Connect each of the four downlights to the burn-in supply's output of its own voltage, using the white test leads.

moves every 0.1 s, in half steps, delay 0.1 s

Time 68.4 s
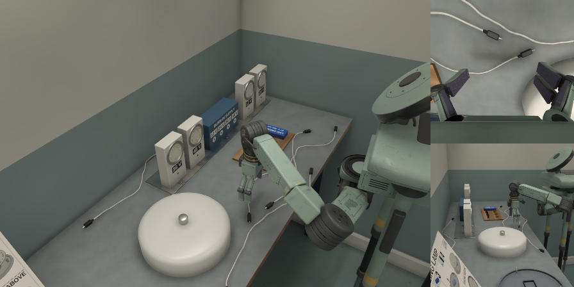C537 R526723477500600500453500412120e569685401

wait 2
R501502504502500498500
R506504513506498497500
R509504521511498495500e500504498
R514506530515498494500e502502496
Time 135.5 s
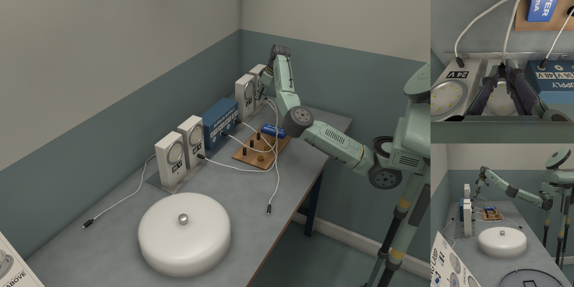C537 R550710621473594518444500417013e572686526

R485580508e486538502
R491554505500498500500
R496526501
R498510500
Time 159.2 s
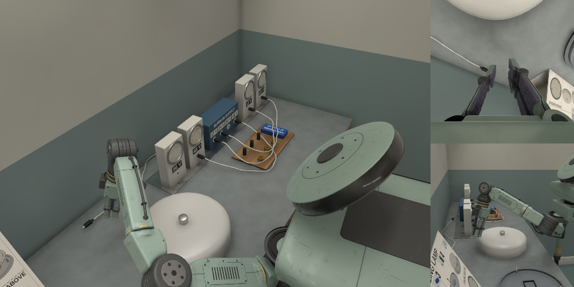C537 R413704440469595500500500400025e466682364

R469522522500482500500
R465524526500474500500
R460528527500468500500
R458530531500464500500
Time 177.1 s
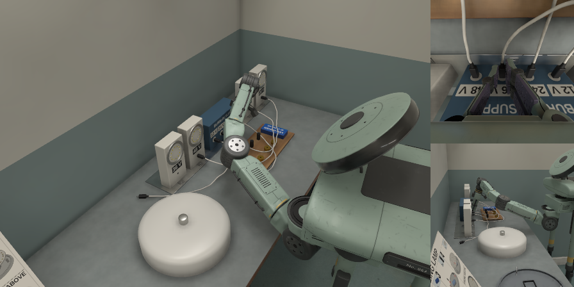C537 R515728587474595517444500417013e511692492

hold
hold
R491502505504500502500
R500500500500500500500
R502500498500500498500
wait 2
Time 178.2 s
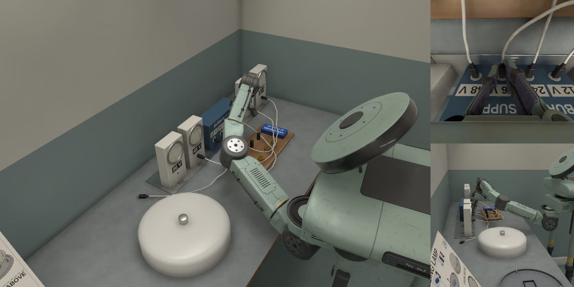C537 R515728587475595518444500417017e511692491

R511488493
R520474484e501480494
R529458463e491468479
R527446443
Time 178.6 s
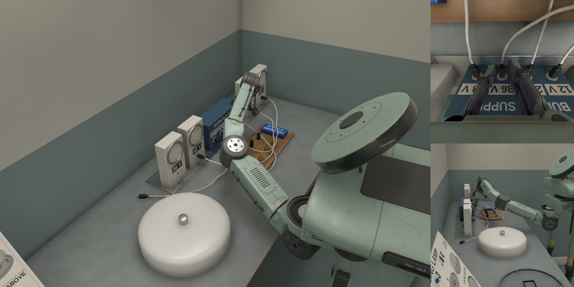C537 R517725586475595518444500417028e511691490

R506448420
R482460405
R456478402e433484419
R442488400e433488409
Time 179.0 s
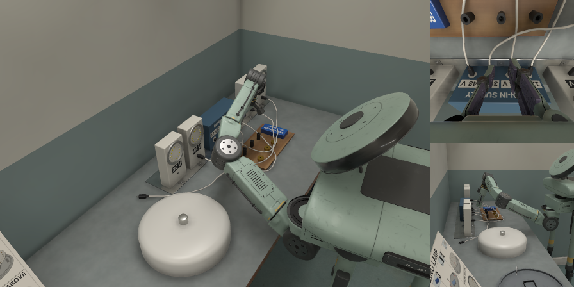C537 R519715571474595518443501417028e502685480

R433494403e437496408
R431498405e443504406
R431500405e449508405
R433498405e455510406
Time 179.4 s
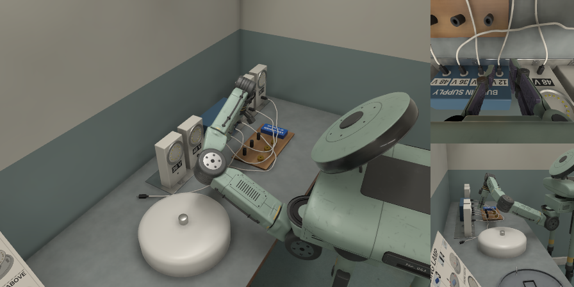C537 R506714551474595518444501417028e489683460

R433496407498496500500e463508407
R431498405498492500500e469510406
R431500405498488498500e475512406
R431498403498486500500e481512407
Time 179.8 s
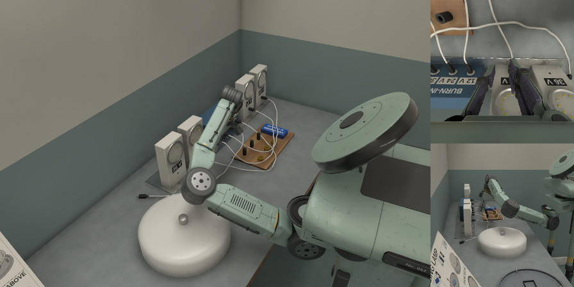C537 R493713532474595517445500416028e481685441

R433496405498484500500e487514412
R433498405498484500500e493512410
R435498407498484500500e499510411
R435498407498486500500e514488403
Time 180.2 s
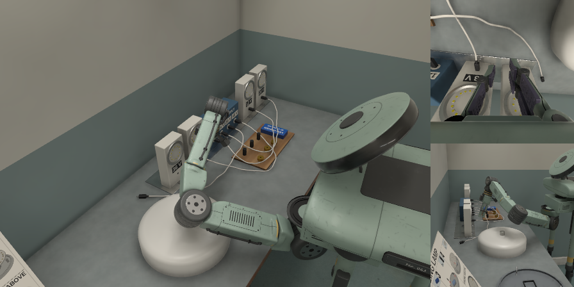C537 R479713512473595514455501411028e478688421

R433496405500484500500e520486402
R431496405500484500500e519498412
R429498410500484500500e513514427
R423502420498486500500e511516443
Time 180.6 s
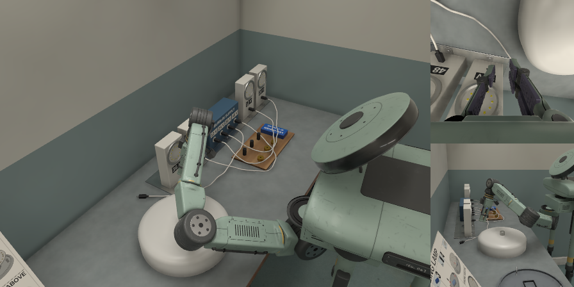C537 R467712495472595512463501407028e481688401

R410504442498486500500e506512467
R399508469498484502500e498508498
R398516511500484502500e485506536
R404526544500484502500e480502562
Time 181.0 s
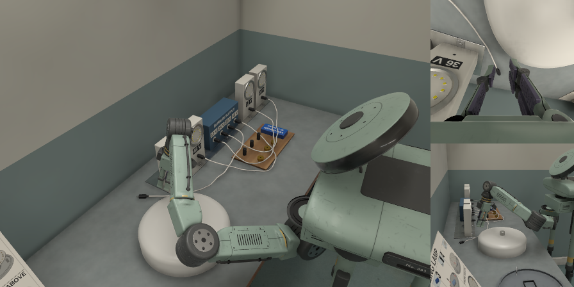C537 R450713480471595509473501404028e482691394

R416540558500488502500
R429552552500490502500
R449552538500494502500
R471542525
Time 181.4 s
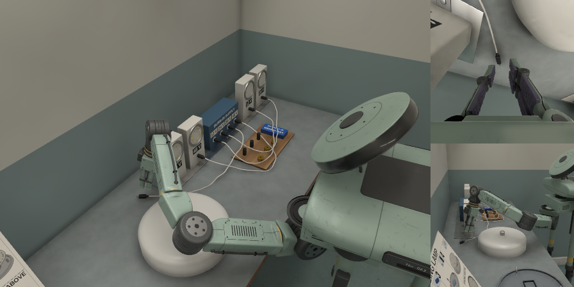C537 R429720489471596505484500401028e477693406

R488522513
hold
hold
hold
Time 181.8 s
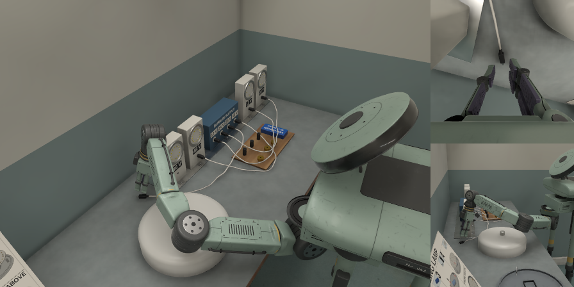C537 R425726492470595504485500401028e476696409

R500508502
R500516502
R502528500500498500500
R502536500e499512490
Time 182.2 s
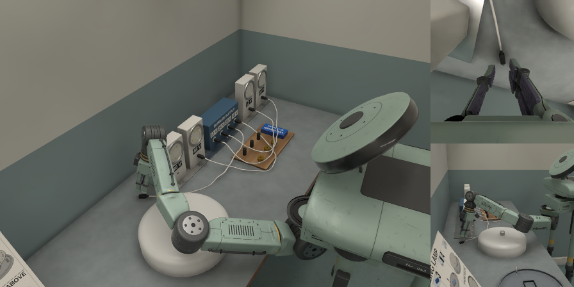C537 R425727492470595505485500401028e476697409

R502542500
R500540500
R500532500
R500524498
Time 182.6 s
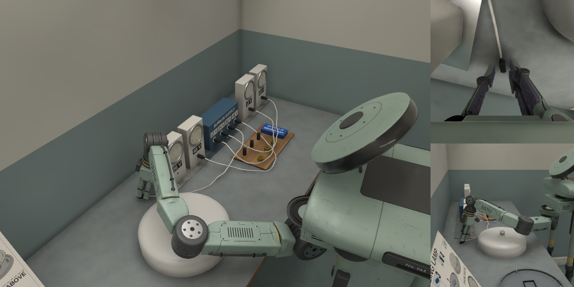C537 R426735492470595504485500401028e475700408

R500510500
R500504500
hold
hold
